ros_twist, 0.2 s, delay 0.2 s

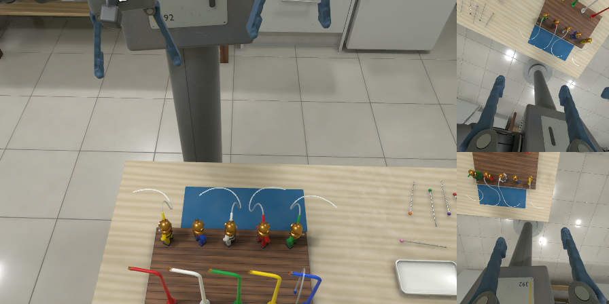R 327 -94 1182, 0 0 -100, 13 -99 0, 124. L 292 186 1220, 1 0 -100, 13 -99 0, 124. Camera 898 18 1646, -60 5 -80, 10 100 0

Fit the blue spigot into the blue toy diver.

right_twist: {linear: {x: 0.000, y: 0.000, z: 0.000}, angular: {x: 0.00, y: 0.00, z: 0.00}}
right_gripper: {position: 0.124}
left_twist: {linear: {x: 0.188, y: -0.024, z: -0.154}, angular: {x: 0.10, y: -0.28, z: 0.02}}
left_gripper: {position: 0.045}
